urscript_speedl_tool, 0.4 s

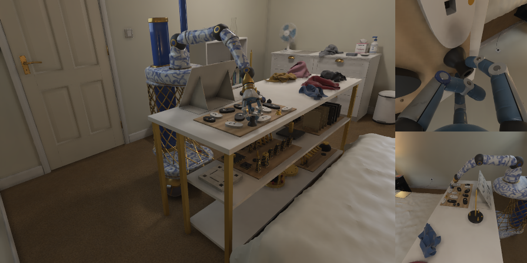R 256 446 1157, 1 77 -64, 1 -64 -77, 29, tips 0 29 102, 15 8 147, -21 8 149. Base. Camera 1249, -2 40 92, 100 5 0

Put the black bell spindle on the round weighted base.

speedl(in_tool([0.016, 0.012, -0.151, 0.00, 0.00, 0.00]), a=5)
rq_move(229)
set_thumb([0.000, 0.000, 0.000])
set_index([0.000, 0.000, 0.000])
set_middle([0.000, 0.000, 0.000])
set_base([0.000, 0.000, 0.000])
